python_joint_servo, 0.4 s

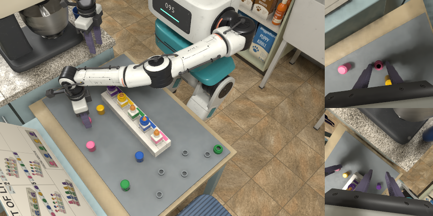R joints 117 55 -107 125 -75 86 127, 360 -218 177, 0 0 -100, -87 -50 0, 48. L joints 86 -8 -103 41 98 -79 -151, 559 -34 31, 0 0 -100, -34 -94 0, 52. Torso joints 326. Base. Camera 745 640 1019, -38 -43 -82, -76 66 1
right.servo_j([2.044, 0.964, -1.873, 2.181, -1.304, 1.501, 2.218])
right.gripper.move(0.048)
left.servo_j([1.505, -0.145, -1.805, 0.721, 1.702, -1.376, -2.631])
left.gripper.move(0.052)
torso.move(0.326)
base.move(0.000, 0.000, 0.000)

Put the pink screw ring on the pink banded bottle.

right.servo_j([2.046, 0.964, -1.872, 2.179, -1.301, 1.503, 2.217])
left.servo_j([1.505, -0.147, -1.827, 0.718, 1.718, -1.359, -2.634])
torso.move(0.325)
